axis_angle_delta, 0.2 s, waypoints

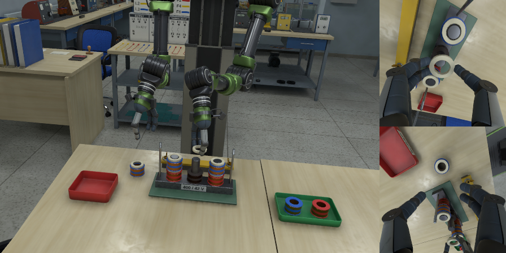R 540 -202 952, 0 0 -100, -93 37 0, 66, tips 0 -42 145, 12 41 147, -12 41 147. L 603 5 938, 0 0 -100, 95 31 0, 43, tips 0 30 145, 12 -31 146, -12 -30 146. Base. Camera 1636 35 1491, -91 -6 -42, -9 99 5

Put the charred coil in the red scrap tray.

right position: 3.3 10.5 2.2; rotation: 0.19 0.81 -0.56 0.4; gripper: 6.6; thumb: 0.0 0.0 0.0; index: 0.0 0.0 0.0; middle: 0.0 0.0 0.0
left position: 1.4 10.4 3.4; rotation: 0.23 0.67 -0.71 0.4; gripper: 2.8; thumb: 0.0 -0.9 -0.2; index: 0.0 0.8 -0.1; middle: 0.0 0.8 -0.1
base: 0.0 0.0 0.0
